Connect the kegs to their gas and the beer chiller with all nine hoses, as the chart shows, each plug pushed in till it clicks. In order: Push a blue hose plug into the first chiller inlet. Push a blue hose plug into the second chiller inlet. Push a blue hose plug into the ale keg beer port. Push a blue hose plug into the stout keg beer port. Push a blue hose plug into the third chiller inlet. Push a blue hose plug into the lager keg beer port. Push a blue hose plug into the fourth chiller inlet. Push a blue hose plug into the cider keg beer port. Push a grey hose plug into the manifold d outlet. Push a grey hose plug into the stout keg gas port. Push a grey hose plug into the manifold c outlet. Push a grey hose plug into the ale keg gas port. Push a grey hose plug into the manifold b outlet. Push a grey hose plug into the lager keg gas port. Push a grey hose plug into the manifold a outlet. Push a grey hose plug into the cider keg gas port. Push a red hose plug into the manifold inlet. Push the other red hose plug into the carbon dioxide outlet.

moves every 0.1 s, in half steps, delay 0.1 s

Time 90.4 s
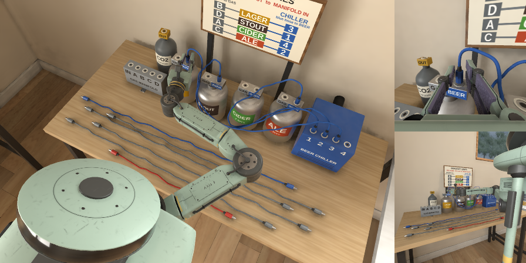C559 R492732473524501597597501476024e543727351

hold
R500500500
hold
hold
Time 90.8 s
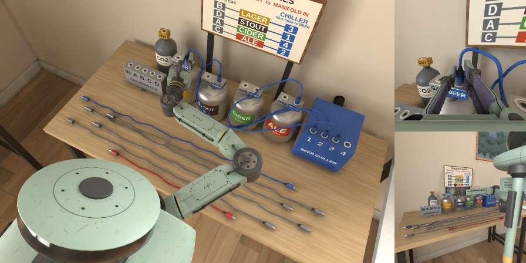C559 R492732474524501597597501476016e543727351

hold
hold
hold
R500502504487502500500
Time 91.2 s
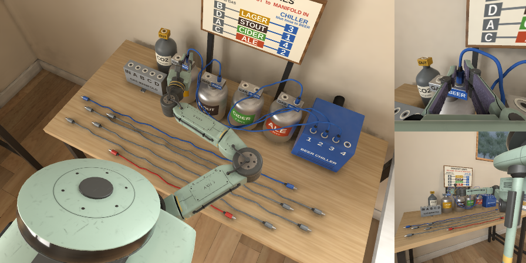C559 R492732474524500597597501476015e543727351

R499504507475500500500
R501510506478500500500
R501520502488500502500
R501528502492500502500
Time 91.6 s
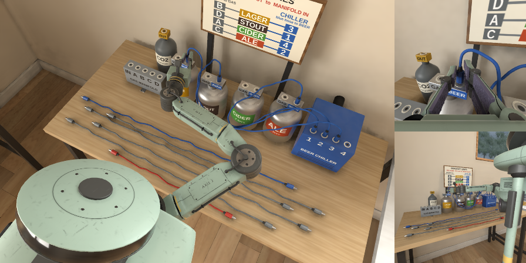C559 R492731474524512596597498476016e541721351

R501536502
R501540502490500503500
R501544502488500504500
hold
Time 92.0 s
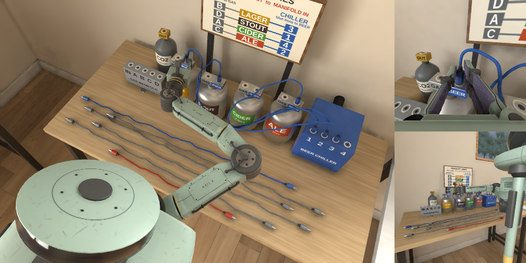C559 R492733474524512596597497476016e541722352

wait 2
R502528504493500504500
R502522504495500503500
R500512504496500502500
R500506504498500501500
R500500504501500502500
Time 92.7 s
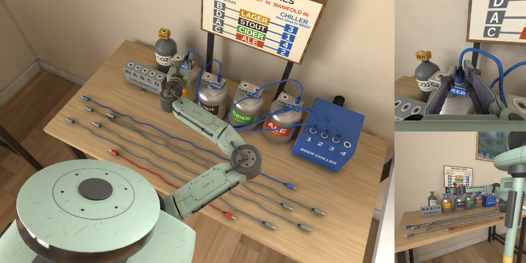C559 R492733474524512596597498476016e541722352

hold
hold
R500500500500500500500
hold
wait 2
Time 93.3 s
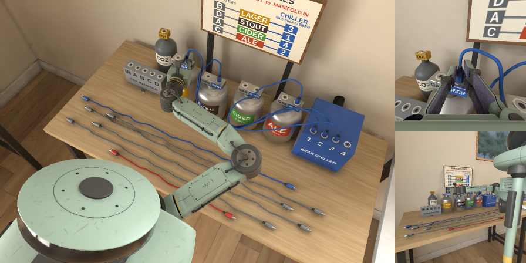C559 R492733474525513596597498475016e541721351

R500500500500500500512
hold
hold
hold
hold
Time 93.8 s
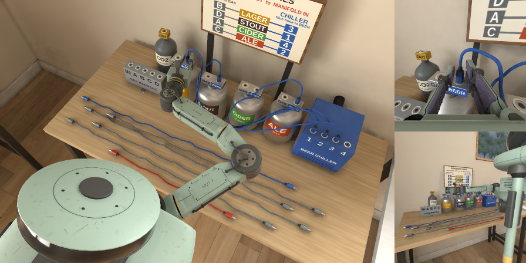C559 R492732474525513596597498475028e541721351

R498498474511496499500
R498492440522490495500
R504488410528480490500
R510488391531468486500
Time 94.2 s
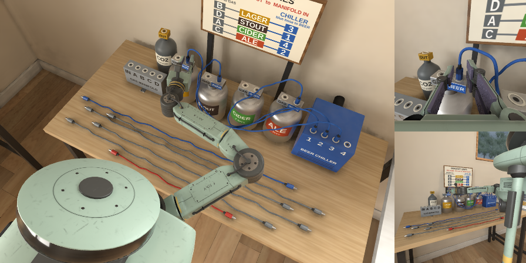C559 R492732469522505597598498478028e544724347

R517490378526458484500
R524492374516452483500
R537496377505452479500
R551502383495454478500
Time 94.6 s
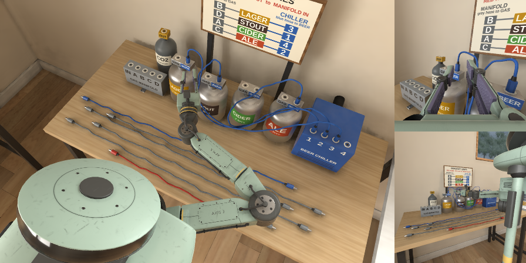C559 R495730445495488599599490503028e553735313

R568506389489458479500
R583510395484460479500
R595514405482464478500
R605520411481468476500
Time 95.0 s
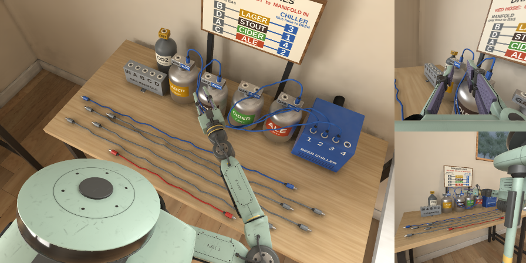C559 R508731422466497594592477533028e547738276

R607522416483470475500e478488457
R608526421483472475500
R611528424483474475500
R614534424483476475500e502478508
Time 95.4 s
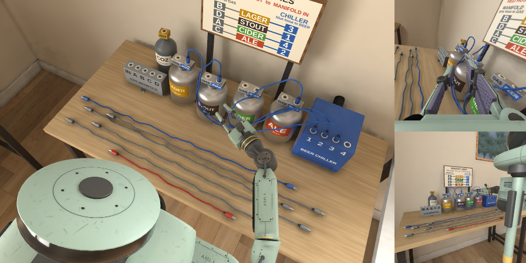C559 R529735405448515584578468554028e542737266

R611536428482480474500
R611538428480482470500
R610540429479484468500e510466528
R612546430473486467500e511460535
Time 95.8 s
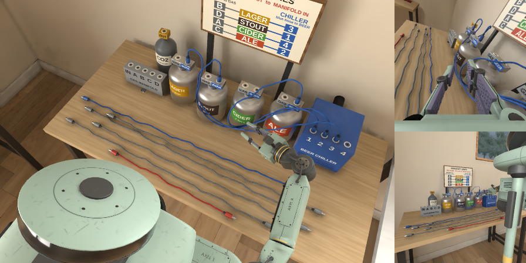C559 R555743388441538571560462570028e543731270

R609550432470490464500e511454537
R604552436466494461500e508454537
R603556437461496460500e503450537
R597558440455500458500e502446538
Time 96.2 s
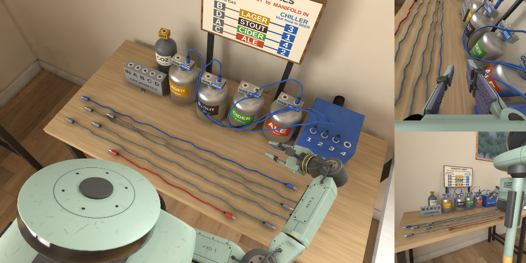C559 R575752376448562559548464580028e544725275

R588562445451504458500e496444536
R580564449447506455500
R564560458445506456500e498464530
R547556469446508458500e502488521
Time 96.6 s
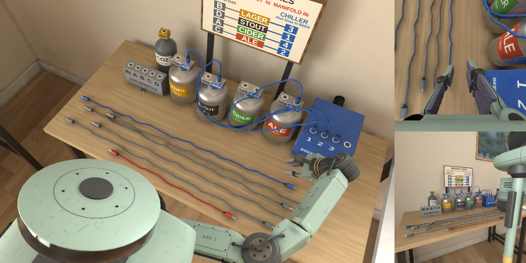C559 R593765364471589535541479589028e544715282

R528548481455508462500e504496516
R516540492463506468500e507504517
R507522496476502481500e505502513
R503508501491502491500e503504505
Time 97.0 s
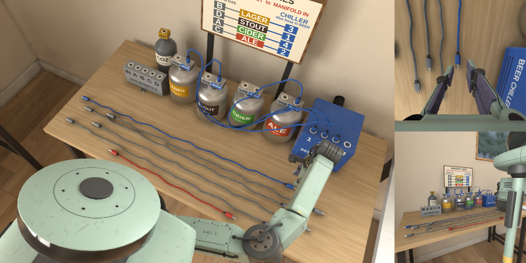C559 R600776360498600503542498591028e545714287

hold
R500500500
R500502500
R482518505
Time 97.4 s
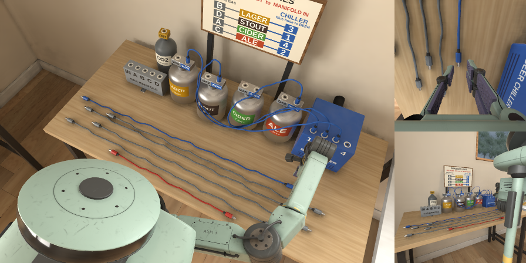C559 R600776360500600501543499590028e545714287

R463540511498502501500
R463556511
R480560506498502501500
R492554502
